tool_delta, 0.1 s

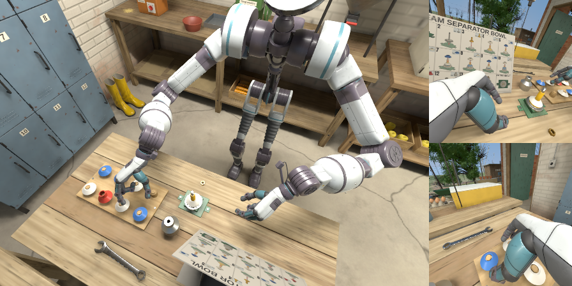R -301 806 336, 15 82 -55, -95 -3 -30, 48, tips 22 11 153, 22 105 155, 9 54 93. L 125 806 309, -64 71 29, 41 0 91, 19, tips 21 -30 153, 22 -85 155, 9 -54 93. Base. Camera 899, 2 79 61, 100 -2 0

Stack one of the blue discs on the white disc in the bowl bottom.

R500500507500500500499t500500500i500499500m500500500 L500500500t500500500i500500500m500500500 B500500500
